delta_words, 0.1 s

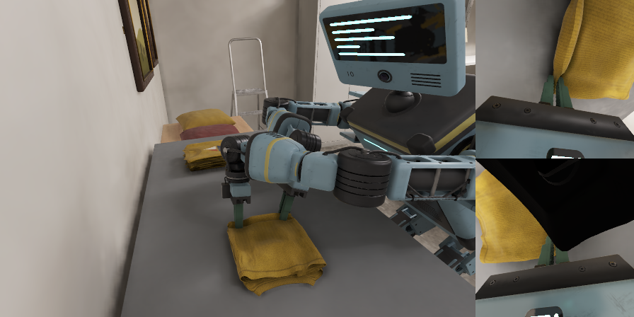R 100 462 630, -31 91 -27, -20 22 95, 6. L -26 463 606, -5 97 -23, 18 -22 -96, 7. Base. Camera 483, -2 41 91, 100 6 0

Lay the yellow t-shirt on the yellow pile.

R up 2 near 2 tipaway 0 close 2 L left 1 up 2 near 2 tipaway 0 close 2 B500500500
